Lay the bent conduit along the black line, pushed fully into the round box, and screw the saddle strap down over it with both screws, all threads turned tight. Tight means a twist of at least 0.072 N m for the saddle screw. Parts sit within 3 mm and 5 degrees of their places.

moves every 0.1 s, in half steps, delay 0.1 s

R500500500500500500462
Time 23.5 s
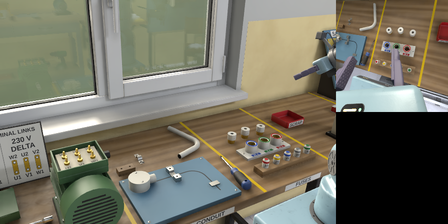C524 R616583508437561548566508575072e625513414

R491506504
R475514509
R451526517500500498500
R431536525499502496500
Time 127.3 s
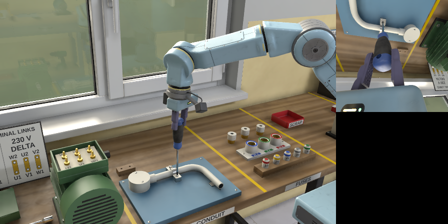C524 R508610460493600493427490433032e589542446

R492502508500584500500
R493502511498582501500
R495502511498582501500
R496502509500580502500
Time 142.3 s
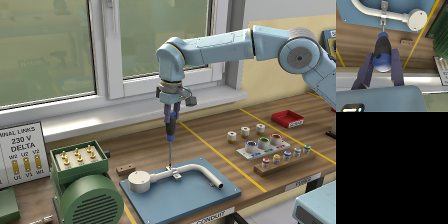C524 R502609471492600496418491443032e584548451

R494506509498576500500
R495506505498552500500e492506480
R497506503500540502500
R497506503500536500500
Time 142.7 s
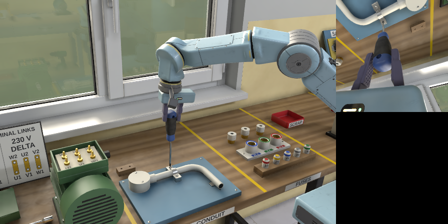C524 R501609472491600499403491476032e583549447

R497506505498536500500
R497506505498536501500
R499506506500554502500
R500506510500584502500
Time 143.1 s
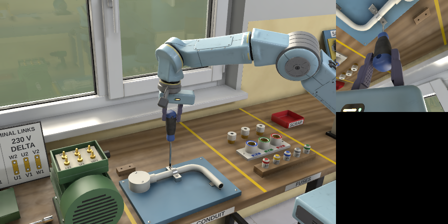C524 R501609474491600503402491516032e582550444

R502506511500588502500
R502506509500566502500
R501506506500546502500
R501506506500540500500
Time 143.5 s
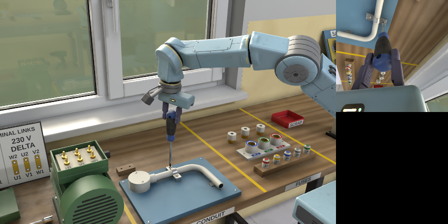C524 R502609475493600506417491555032e580552441

R501506504500540500500
R501506504500538502500
R505506505500554502500
R508506508500586500500
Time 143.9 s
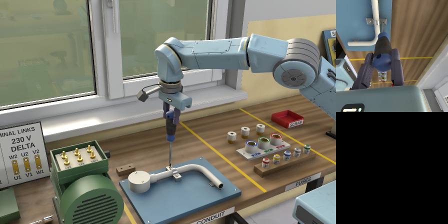C524 R503609477496600508447491584032e579554439

R511506507500606500500
R514506503500614500500
R516506500500616500500
R515506497502616500500e484530472
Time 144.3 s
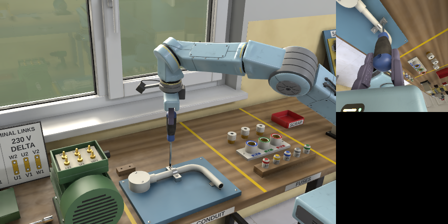C524 R506609478504600508527491596032e576558435

R513506495502600500500
R507506496502568500500
R505506497500546500500
R503506497500540500500
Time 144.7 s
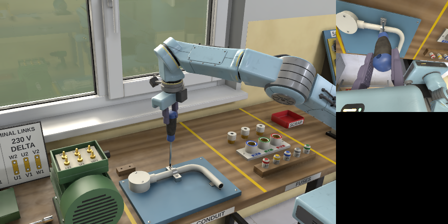C524 R508609477507600505570491571032e574562432

R503506495502538500500
R503506495502538500500
R503502497500530500500
R500492500500516498500e494510499
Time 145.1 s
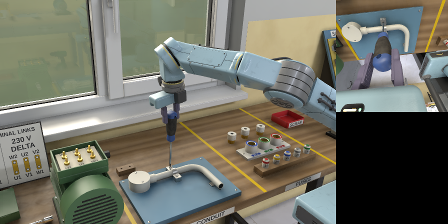C524 R509609476508600504584491553032e573563431

R498488501500478498500e499502504
R492490506500430498500
R488496509500398500500
R486498509500388500500
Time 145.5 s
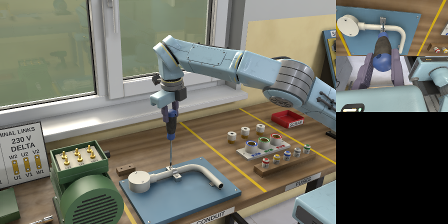C524 R507608477506600508544490589032e574562433

R485498503500388500500
R484498500500386500500
R484498496500386500500
R485500492500386500500
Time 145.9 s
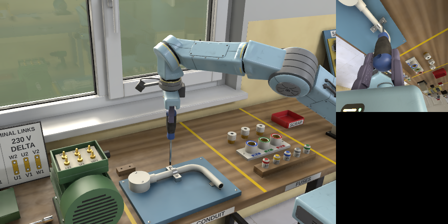C524 R503607477497600510461490591032e578556436

R486500491500388500500
R488498489500388500500
R493498486500388500500
R495498485500390500500
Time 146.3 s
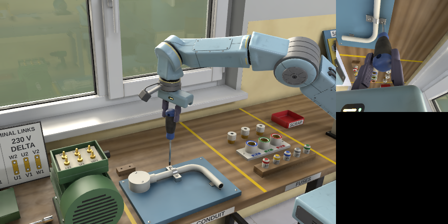C524 R501607475491600505409490541032e581551442

R497500485500392498500
R502500484500390498500
R506500485500392500500e510490521
R509498488500394500500
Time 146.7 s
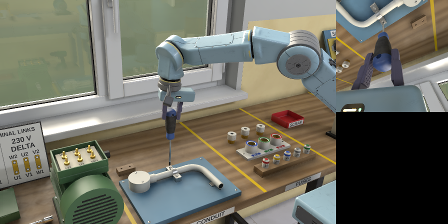C524 R502607471491600496412490453032e583549448

R511500488500396500500
R512500493500396500500
R514500493502398500500
R513500495502398500500
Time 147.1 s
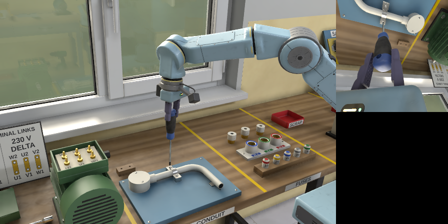C524 R504607469495600492462490408032e585547453

R515500497500396500500
R514500501500396500500
R515500506500396500500
R513500507500398500500
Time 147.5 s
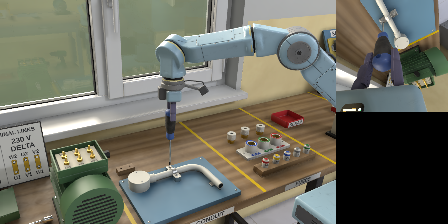C524 R507607469502600490538490408032e585548459

R512500511502396500500
R510500511502398500500
R507500514500396500500
R503500515500398500500
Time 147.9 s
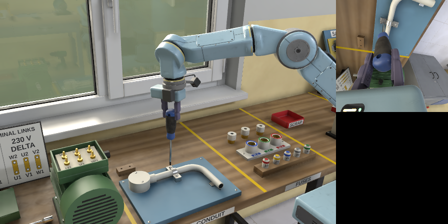C524 R509607472508600495592490461032e585549463

R501500515500396500500
R499498514500396500500
R496500516500396500500
R495500513500396500500
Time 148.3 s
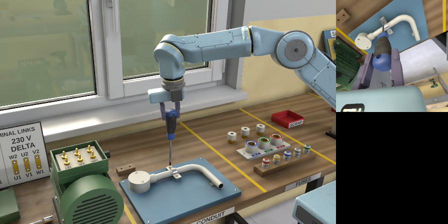C524 R509607475509600503588491546032e585551466

R494500507500428500500
R497500503500470500500
hold
hold
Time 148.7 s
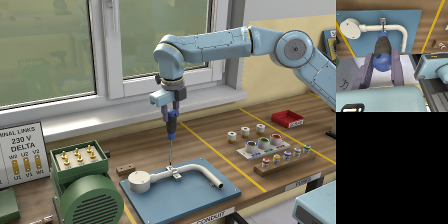C524 R508607476508600505575491565032e585551467

R498502500500502500500
R498504500
R500510500
R502512499501506502500
R503508495501544502500
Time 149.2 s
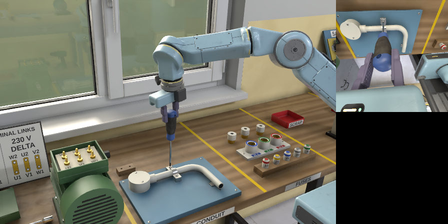C524 R508609476508600505577491563032e585551467

R507506489500584500500
R505506487500602500500
R504506484500606500500
R500506484500606500500e499494479
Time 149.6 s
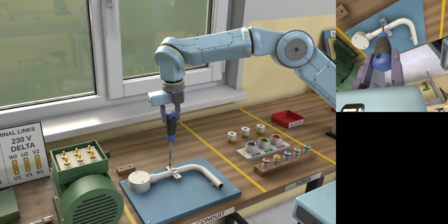C524 R509609473509600499600491499032e585550464

R495506485500604500500e499494477
R493506486500604500500
R493506488500606500500
R490506489500604500500
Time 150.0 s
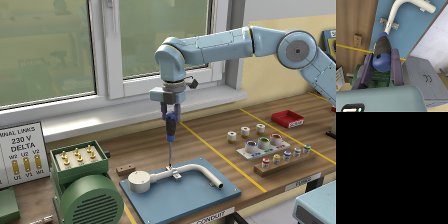C524 R508609470505600493570491429032e585548460

R487504493500604498500
R485504494500606498500
R486504497500604498500
R486504499500604500500
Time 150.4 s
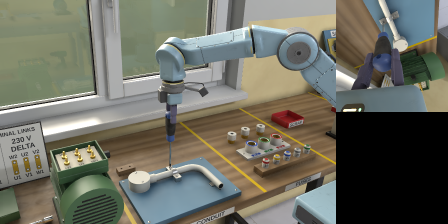C524 R505609469499600491501491400032e585548456

R485504503498606500500
R485504505498606500500
R486504507499606498500
R488504509498608500500e489510467
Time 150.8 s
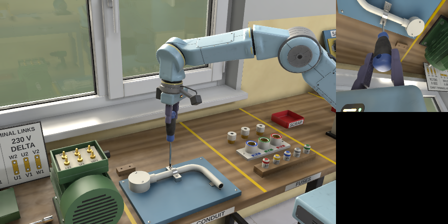C524 R502609470493600494430491429032e584548451

R491504512498610500500
R493504513498610500500
R495504511498592500500
R498504508500566500500
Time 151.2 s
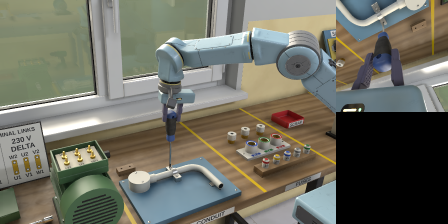C524 R501609473491600500401491491032e582550445

R499504506500546500500
R501504504500538502500
R501504504498538501500
R499504504500536500500
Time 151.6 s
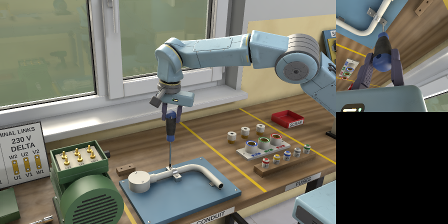C524 R501609474491600503404491526032e581551442

R501504506500548500500
R504504511500580502500
R507504512498604501500
R510506511500612500500
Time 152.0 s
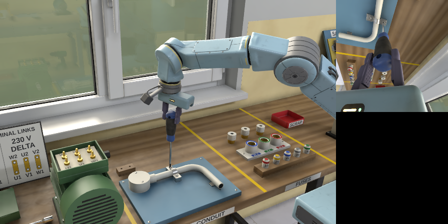C524 R502609476494600506427491567032e579554439

R511506507500602500500
R509504504500572500500
R506504501500550502500
R504504499500540502500e493512484
